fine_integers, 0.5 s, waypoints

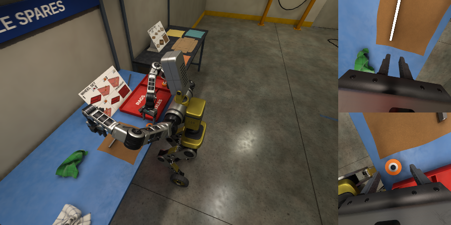R 257 116 73, 4 24 -97, 99 -16 0, 81. L 419 405 203, 0 0 -100, -100 0 0, 25. Base. Camera -159 777 1005, 24 -63 -74, -94 -35 0
25690,11581,7320,-22637,-19178,-2840,8077,41926,40486,20254,22224,-22141,4,2453,0,0,0

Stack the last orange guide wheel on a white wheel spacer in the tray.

25218,12377,1996,-22629,-19139,-2891,8077,41924,40472,20249,22223,-22140,12,2453,1,-1,-1
